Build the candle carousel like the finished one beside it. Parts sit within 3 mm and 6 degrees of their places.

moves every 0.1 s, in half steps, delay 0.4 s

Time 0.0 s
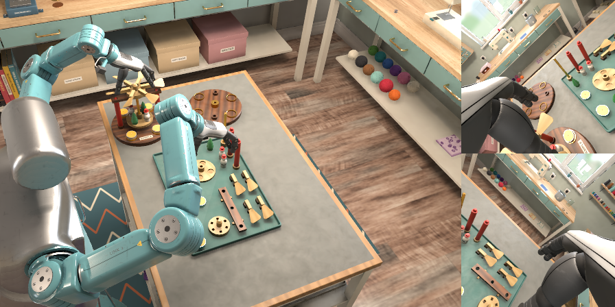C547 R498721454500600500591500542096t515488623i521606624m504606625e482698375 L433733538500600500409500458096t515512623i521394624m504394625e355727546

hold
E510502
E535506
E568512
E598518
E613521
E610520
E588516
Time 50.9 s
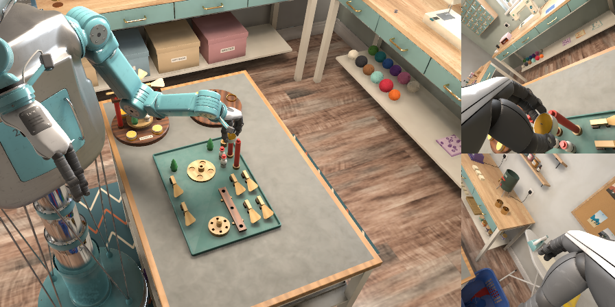C547 R435651374500600500570500429096t515488623i521606624m504606625e364635353 L515754515500600500440500420031t515476624i524430625m507430625e439732525

L505472610500502500500
L501474610
L499476610500502500500e489476552
L499480612e487474550
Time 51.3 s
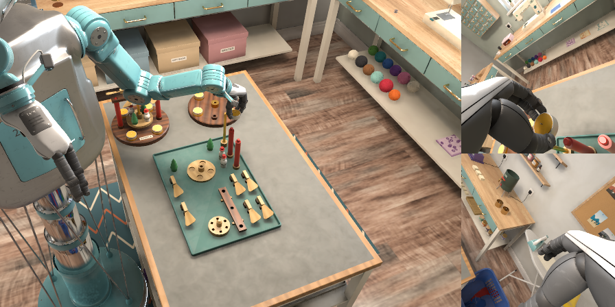C547 R435651374500600500570500429096t515488623i521606624m504606625e364635353 L518748538500600500439500421031t515476624i524430625m507430625e438728537

L499486612e486476544
L497496612502502498500
L497508608
L497522602
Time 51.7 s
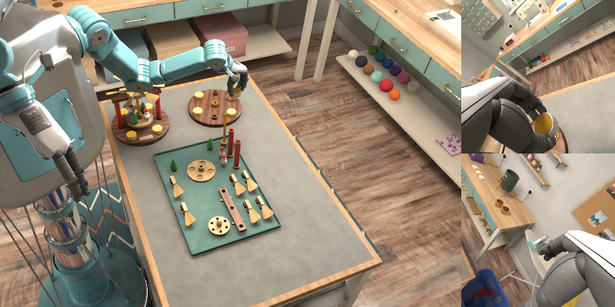C547 R435651374500600500570500429096t515488623i521606624m504606625e364635353 L518743558500600500438499422031t515476624i524430625m507430625e435723548

L499534596
L499548584
L497562572
L497578560
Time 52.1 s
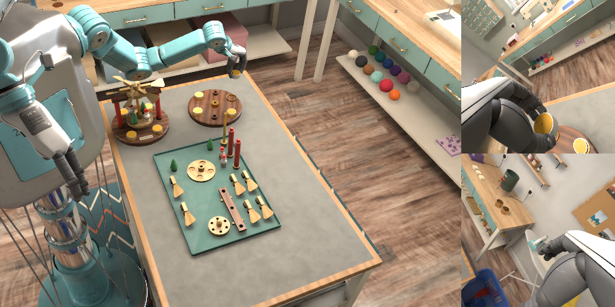C547 R435651374500600500570500429096t515488623i521606624m504606625e364635353 L517743581500600500437500423031t515476624i524430625m507430625e433719554

L498588548500502500500
L500600536
L500604526
L500598514
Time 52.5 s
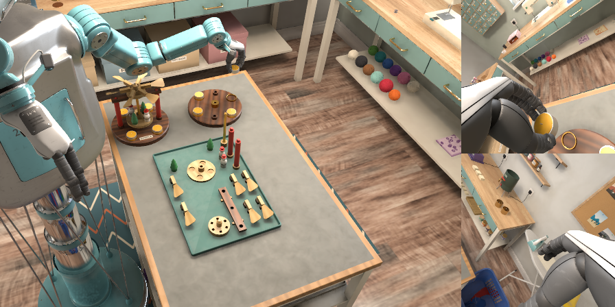C547 R435651374500600500570500429096t515488623i521606624m504606625e364635353 L517756600500600500437500422031t515476624i524430625m507430625e433718556

L502584506
L502562502
L500538500t502492499m500505498
L500518498
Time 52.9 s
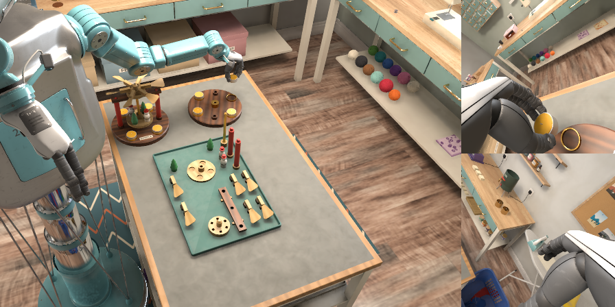C547 R435651374500600500570500429096t515488623i521606624m504606625e364635353 L517777606500600499436500423031t515476624i524430625m507430625e437718554

hold
hold
hold
L500520500
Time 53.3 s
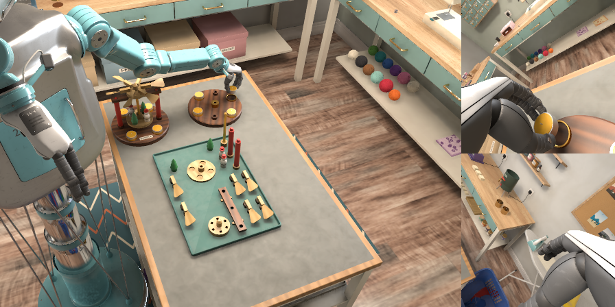C547 R435651374500600500570500429096t515488623i521606624m504606625e364635353 L517786607500600500436500423031t516477624i524430625m507430625e441718553

L498538500
L498540500
L500530500
hold
